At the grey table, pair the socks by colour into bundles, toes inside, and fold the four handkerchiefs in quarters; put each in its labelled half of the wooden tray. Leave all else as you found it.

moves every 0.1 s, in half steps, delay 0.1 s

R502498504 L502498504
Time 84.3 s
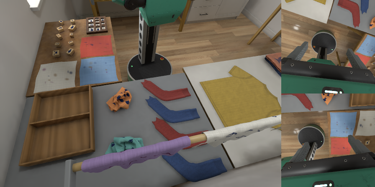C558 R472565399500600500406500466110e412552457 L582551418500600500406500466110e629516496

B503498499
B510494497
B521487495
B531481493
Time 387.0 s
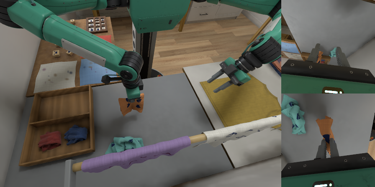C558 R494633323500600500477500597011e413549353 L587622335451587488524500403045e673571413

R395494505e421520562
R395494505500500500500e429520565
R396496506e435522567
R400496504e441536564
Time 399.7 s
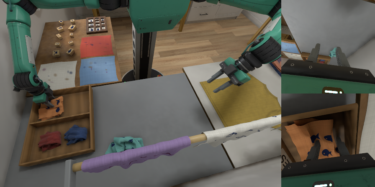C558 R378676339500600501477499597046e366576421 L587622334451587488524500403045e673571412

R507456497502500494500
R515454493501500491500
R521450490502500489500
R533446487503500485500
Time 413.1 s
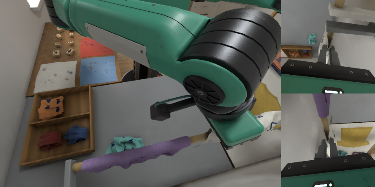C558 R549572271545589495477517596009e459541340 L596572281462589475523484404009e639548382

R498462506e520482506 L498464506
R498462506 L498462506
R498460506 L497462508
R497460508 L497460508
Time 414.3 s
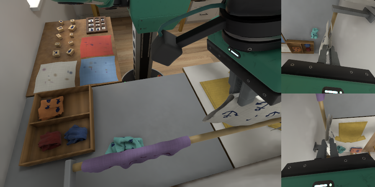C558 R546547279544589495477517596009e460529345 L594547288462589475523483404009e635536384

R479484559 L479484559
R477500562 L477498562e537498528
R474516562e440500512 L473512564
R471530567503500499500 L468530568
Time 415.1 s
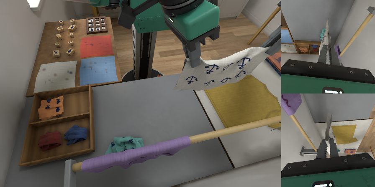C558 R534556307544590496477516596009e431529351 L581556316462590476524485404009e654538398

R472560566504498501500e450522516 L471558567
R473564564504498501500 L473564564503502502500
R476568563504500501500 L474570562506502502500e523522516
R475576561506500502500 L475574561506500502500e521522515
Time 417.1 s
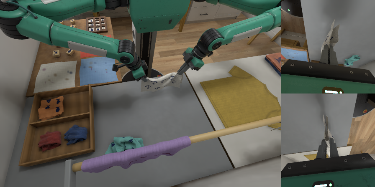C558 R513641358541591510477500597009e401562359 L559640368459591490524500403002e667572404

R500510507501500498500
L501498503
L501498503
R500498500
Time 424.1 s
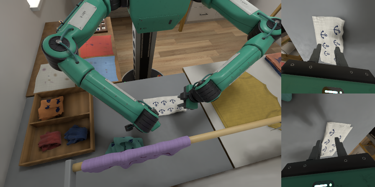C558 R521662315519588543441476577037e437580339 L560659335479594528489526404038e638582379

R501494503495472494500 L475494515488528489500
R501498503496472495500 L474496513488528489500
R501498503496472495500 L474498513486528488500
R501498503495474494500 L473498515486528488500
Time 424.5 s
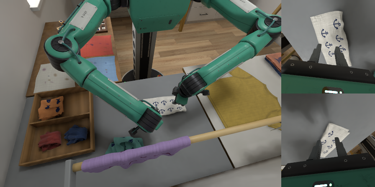C558 R521661315513589543423482561037e439580339 L554658338495598522468519407038e632578375

R501498503493474493500e509498497 L471498514484528489500
R501500506496474492500 L469498513484528489500
R501498506496474492500 L470498511482528490500
R501500506496474492500 L470500511481528489500
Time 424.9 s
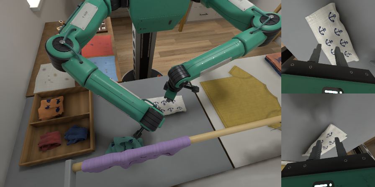C558 R521661315510590542411489544037e440579338 L547658340508599509450512414038e624574371

R500500507497474493500 L468502512480528491500
R502502508497474493500 L466502511481530492500
R502502508499474494500 L466502511483530493500
R502500508499474494500 L464502509483530493500
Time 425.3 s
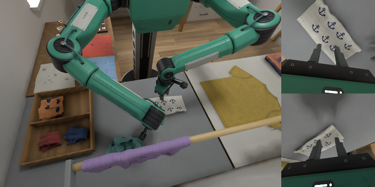C558 R521662316507591542403496526037e440580338 L540659342515599492432505426038e615570368

R503500507499474494500 L465502508483530493500
R502502508501474496500 L464502507483530493500e457484492
R502502508499474497500 L465502505485530494500
R500504507500474500500 L462504506486530495500
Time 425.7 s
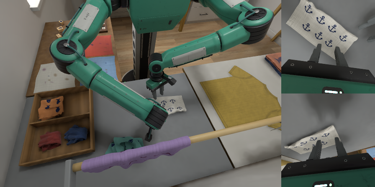C558 R521662317502590543400500506037e442582338 L532660343517596476417501444038e606567366

R500506510500474500500 L461512504488530496500
R504510512500474500500e522502496 L458518501488532496500
R503516514500474500500e525502495 L457524499489532498500
R503516514500476500500 L458528501491530499500
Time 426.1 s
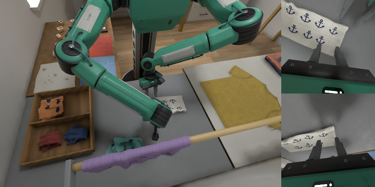C558 R521664319495590542401500488037e446582337 L523662342514593465407500463038e597567365

R503510509 L473518501494518498500
R502502504499496502500
L501498503
R501498503500500500500
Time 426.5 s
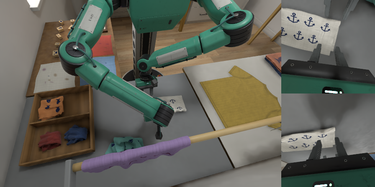C558 R521667320490591541403500476037e449582337 L517667342510591459403500476038e591569364

R501498503
hold
R501510506 L500510500
R499532512 L501530498
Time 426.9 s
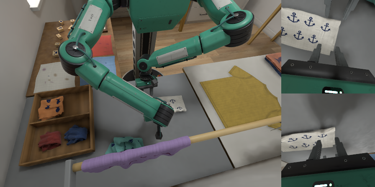C558 R521667321490591541403500477037e448583337 L517667342510591459403500476038e591569364

R498542513 L499540497
R499536509 L501536498
R500528507 L502528501
R501522506 L501522503
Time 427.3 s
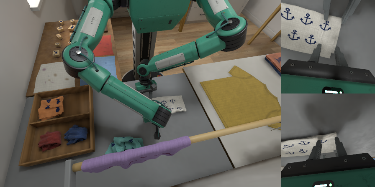C558 R521675322490590542403500477037e449587337 L517674341510591459403500476038e589575364

R502516504 L502516501
R502512501 L502512501
R502506501 L501508503
hold
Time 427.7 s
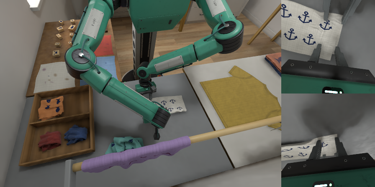C558 R521679323490590542403500477037e450589338 L517679341510591459403500476038e588578364

hold
R502504501500500500494 L501502503502500501493
hold
hold
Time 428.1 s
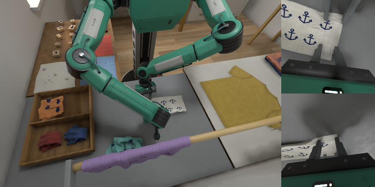C558 R521679323490590542403500476037e450590338 L517679341511591459403501476033e588578364

hold
R501502503500500500494 L501500503499500502495
hold
R501504503 L502502501
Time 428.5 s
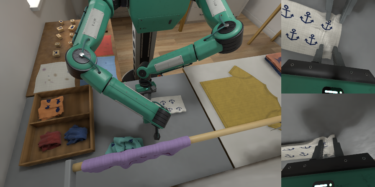C558 R521679323490590542403500476026e450590338 L517679341510591459403500476026e588578364

hold
R501504503498500499494 L501502503502500501494
hold
hold
R501502503
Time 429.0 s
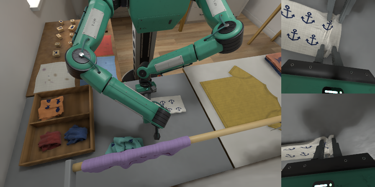C558 R521679323490591541403500476021e450590338 L518679341510591459403500476021e589578364

R501502503500502500495 L499500502500500500495
hold
hold
R501504503 L502502501
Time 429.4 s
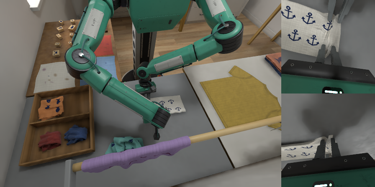C558 R521679323490590542403500477016e450590338 L517679341511591459403501476016e588578364

R501504503500500500494 L502502501499500502494
R501502503
L501500503
hold
R501502503500500500497 L501500503502500501497
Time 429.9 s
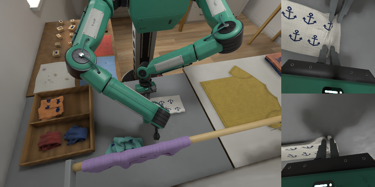C558 R521679323490590542403500477011e450590338 L517679341510591459403500476010e588578364

R501502503500500500497
R502502504500500500497 L502502501
hold
L501500503500500500495
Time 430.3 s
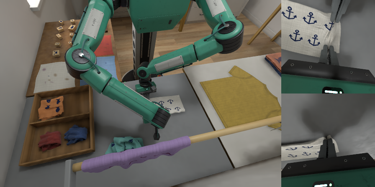C558 R521679323490590542403500477002e450590338 L517679341510591459403500476005e589578364

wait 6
L502500501
hold
hold
R502494504 L505492503
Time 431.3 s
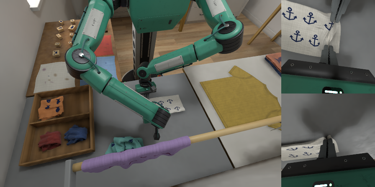C558 R521679323490590542403500477002e450590338 L517679341510591459403500476002e589578364

R507486505 L508482503
R509478504 L508478503
R509476504 L508478506
R508478503 L508478506
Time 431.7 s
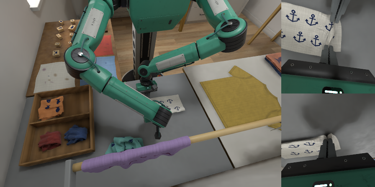C558 R522676323490590542403500477002e450588337 L519675341510591460403500476002e590576364

R508480503 L508480503
R508478503 L508480503
R508480503 L508480503
R503486502 L505486503
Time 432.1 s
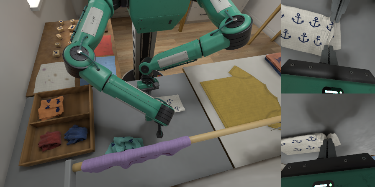C558 R524671323490590542403500477002e450586337 L520671342510591460403500476002e592573364

hold
hold
hold
hold
R503498502
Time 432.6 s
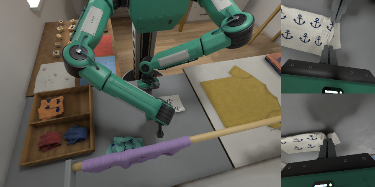C558 R524670323490590542403500477002e450586337 L520670342510591460403500476002e593571364

L502500504
R503498502
hold
hold
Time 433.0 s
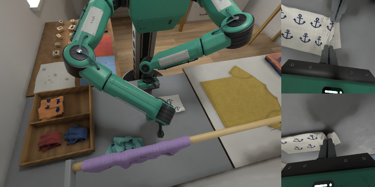C558 R524670323490590542403500477002e450586337 L520670342510591460403500476002e593571364

hold
R498512503 L501512498
R495526504 L500526493
R495524504 L498526492
R496512502 L499516494500500500510
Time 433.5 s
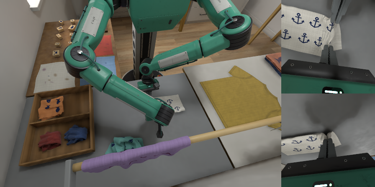C558 R523673324490590542403500477002e450587337 L520673341510591460403500476002e592574364

R498506503 L497508498500500500507
R499504504 L494504498498500499514
L491502496499500497500
R499500502 L489500495501498496528
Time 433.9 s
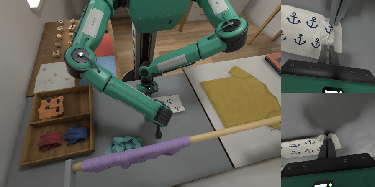C558 R523676324490590542403500477002e450589337 L519676340511591459403501476008e590576364

L488500496501498496500e487516501
L489500498501498496500e492524502
L494498501
hold
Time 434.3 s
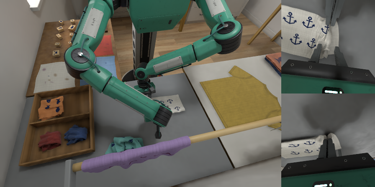C558 R522676324490590542403500477002e450589337 L517677338514591461403504474036e587579364

L501498503500500500500
hold
L502500501500500500503
L502504501
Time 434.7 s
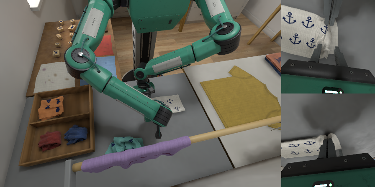C558 R523676324490590542403500477002e450589337 L516677338515591461403505474037e587579364

L500508500
L500510500
L500510500499500502500
hold
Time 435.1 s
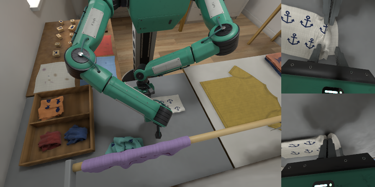C558 R523676324490590542403500477002e450589337 L516679338515591461403505474039e586580364

hold
hold
L504504501500500500497
L506504502501500498492
L508504503501500498500
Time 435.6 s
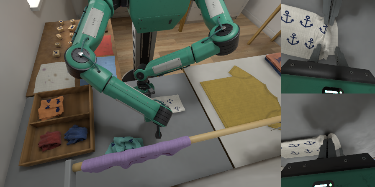C558 R523676324490590542403500477002e450589337 L516679338514591460403503474036e587581364

L508504503500500500497
L509504504
L509504504501500498495
L508504503
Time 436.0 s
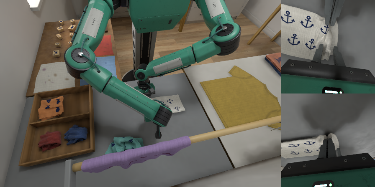C558 R522676324490590542403500477002e450589337 L517679338513591460403503474028e588580364

L508504503501500498496
L509504504
L509504504500500500496
hold
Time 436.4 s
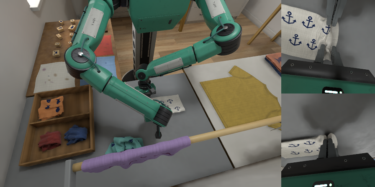C558 R522676324490590542403500477002e450589337 L518679338514591460403503474020e588580364

L508504503501500498495
L509504504
L508504503500500500497
L508504503
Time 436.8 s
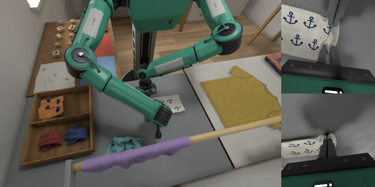C558 R523676324490590542403500477002e450589337 L519679338514591460403504475011e589580364

L508504503
hold
hold
L505504503501500498495
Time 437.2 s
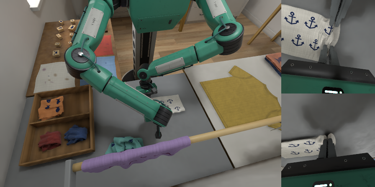C558 R523676324490590542403500477002e450589337 L519679339514591460403503475007e590580364

hold
L503502502
hold
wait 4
R503494502 L507492505499500502500
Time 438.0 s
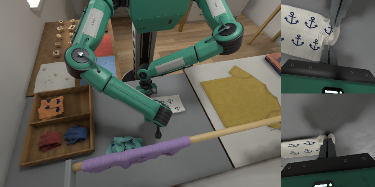C558 R523676324490590542403500477002e450589337 L520679339514591460403504475003e590580364

R506488502 L507482507
R509484501 L507478507501502503500
R508482503e507488497 L507476507
R506484502 L507478507501500503500
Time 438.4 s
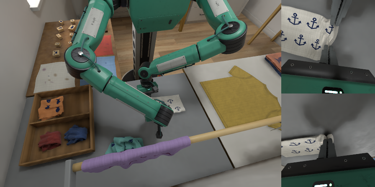C558 R523674323490590542403500477002e450588337 L521676339513591460403503475002e592578364

R507484500 L507478507498500503500
R507484500 L506478509498502503500
R507486500 L504478508
R503490499 L503486507
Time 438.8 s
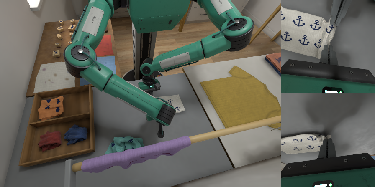C558 R525671324490590542403500477002e451585337 L522671340511591459403500476002e595574364

R501494498497500501500 L501494506502500501500
L501498506
hold
R503496499 L503496507
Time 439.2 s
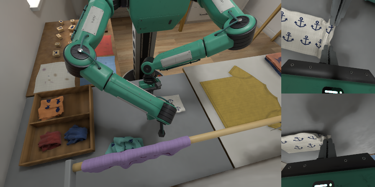C558 R525670324490590542403500477002e451585337 L522670340510591459403500476002e596573364

R512480501499500502500 L511480505501500503500
R520464502497500505500 L519464504498500506500
R527458504497500508500 L528460505499500509500
R532462507496500509500 L533464505499500509500
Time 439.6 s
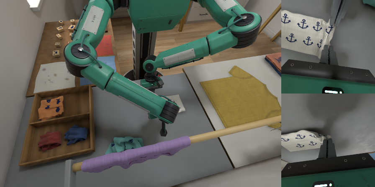C558 R527666324488590541403498477002e453583336 L524666340508591458403498476002e600570365

R534468507496500512500 L535470505498500511500
R537474506496500512500 L537474506496500512500
R540478508496500512500 L540478508498500513500
R542480509497500515500 L543482508497500515500
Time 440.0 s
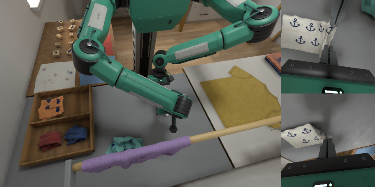C558 R534659325481590539403489477002e462579335 L532659342501590457403489477002e612566367

R543488508496500517500 L543488508496500517500
R543496508496500517500 L542496509497498515500
R542504509497500515500e575500508 L542506509497498515500
R540512508495500514500e575506511 L542514509497500515500
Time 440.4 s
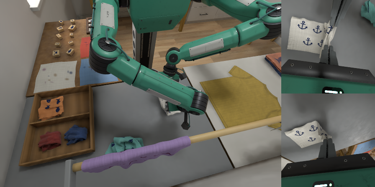C558 R543657327472588537405479477002e476578336 L540657343491589455405479477002e628566373

R539518507495500514500 L540520508495500514500
R536524508496500512500 L536524508496500512500
R530524506496500512500 L532524507496500512500
R524526507496500512500 L526524508496500512500
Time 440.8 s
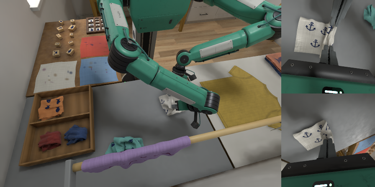C558 R553661329461585535408467478002e491580339 L550661345481586452408467477002e642572380

R523526506498498511500 L522528508498500511500
R518528505497498508500 L520528506499500509500
R515528503497500505500 L517528504498500506500e522520518
R512526504498500503500 L514526505
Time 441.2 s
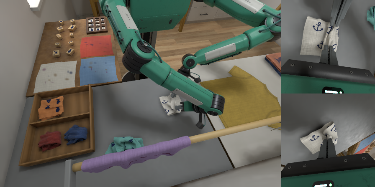C558 R558667330454583533411460478002e502586343 L555667346475583451411460478002e650580387

R509522504 L509522504
R507518505 L507520505
R502512501 L502512504
hold
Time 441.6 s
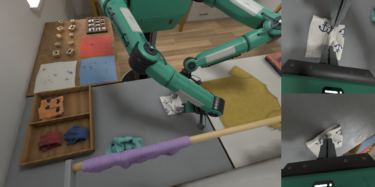C558 R561673331453582532412457479002e507590346 L558673347473582450412458478002e652583389

R497498501
hold
hold
hold
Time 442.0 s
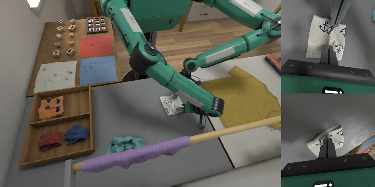C558 R561674331453582532412457479002e508591346 L558674347473582450412458478002e652584389

R499498502500500500508 L499498502502500501510
L499498502502500501508
hold
hold
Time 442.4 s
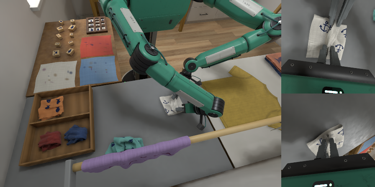C558 R561674331453582532412457479010e508591346 L559674347473582451412457478010e653584389

hold
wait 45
R496496502500500500510 L498498503498500499510
hold
L497498501
